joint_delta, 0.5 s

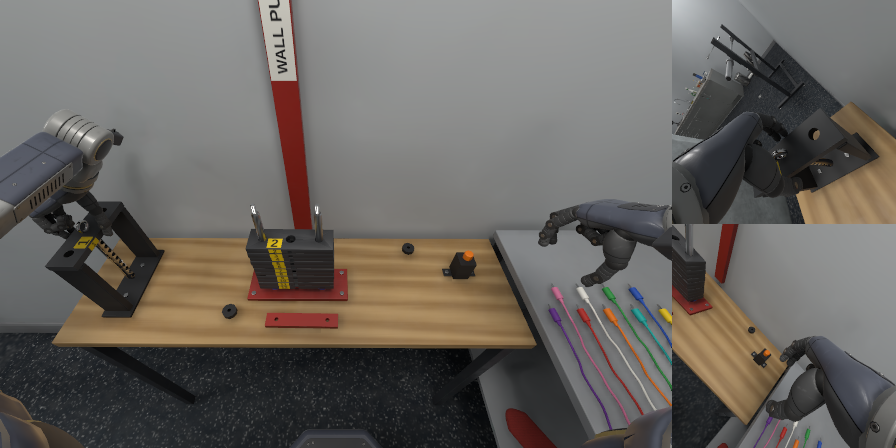R joints 95 73 -58 116 87 -89 0, 375 -365 1052, 0 1 -100, 96 26 0, 63, tips 15 7 124, 24 86 125, 7 86 125, -10 40 66, -21 39 60. L joints 57 88 -89 64 52 -102 90, 507 526 964, -16 -1 -99, 0 -100 1, 67, tips 15 -6 124, 24 -88 125, 6 -88 125, -10 -41 66, -22 -39 60. Torso joints 560. Base. Head 0 48. Camera 112 0 1420, 67 0 -74, 0 -100 0

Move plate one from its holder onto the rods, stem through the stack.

Rt500499500i500500501m500500500r500500500l501501500 L499500500500500500500469t500490500i500512500m500512500r500500500l500499500 B500500500 E500500
